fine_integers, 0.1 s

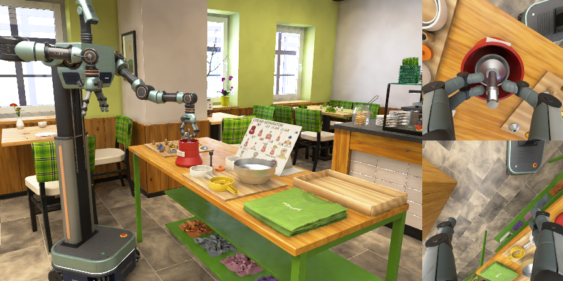R 393 -431 387, 0 0 -100, 0 100 0, 126, tips 0 -75 146, 12 74 147, -12 74 147. L 629 131 169, -2 -6 -100, -95 30 0, 26, tips 0 23 130, 12 -21 131, -12 -20 131. Base. Camera 1304 -1661 562, -28 94 -21, 96 29 0
39262,-43069,38739,5,-31378,-17,12610,0,-7489,14559,1152,7362,14674,-1151,7362,14674,62856,13110,16929,18300,-24905,507,2603,0,2267,13001,1151,-2090,13126,-1152,-2002,13067,0,0,0

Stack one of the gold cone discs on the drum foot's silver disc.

39260,-43075,38733,5,-31395,-8,12610,0,-7487,14559,1151,7360,14675,-1152,7360,14675,62452,13668,21927,18518,-24744,491,2680,0,2273,13006,1152,-2109,13050,-1151,-2031,13063,2,-1,2
